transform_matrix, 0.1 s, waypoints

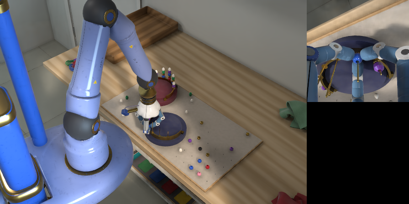R 335 71 46, 1 1 -100, 66 76 1, 11, tips 0 -15 132, 12 6 132, -11 6 132. Base. Camera -158 -833 1141, 36 64 -68, 86 -50 -1
matrix: -0.755 0.656 0.008 0.335 0.656 0.755 0.006 0.071 -0.002 0.010 -1.000 0.046; gripper: 0.011; thumb: 0.000 -0.015 0.132; index: 0.012 0.006 0.132; middle: -0.011 0.006 0.132
base: 0.000 0.000 0.000

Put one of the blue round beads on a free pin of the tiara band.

matrix: -0.755 0.656 0.008 0.335 0.656 0.755 0.006 0.072 -0.002 0.009 -1.000 0.046; gripper: 0.000; index: 0.011 0.006 0.131; middle: -0.010 0.006 0.132
